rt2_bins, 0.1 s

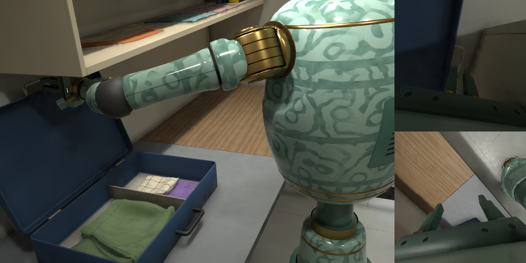R 383 -264 322, 37 5 -93, -93 0 -37, 80. L 655 567 457, 82 56 8, -7 -4 100, 14. Base. Camera -588 752 748, 80 -46 -39, -53 -85 -9

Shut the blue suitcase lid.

0 128 128 128 128 128 128 70 130 129 128 128 128 128 223 128 128 128
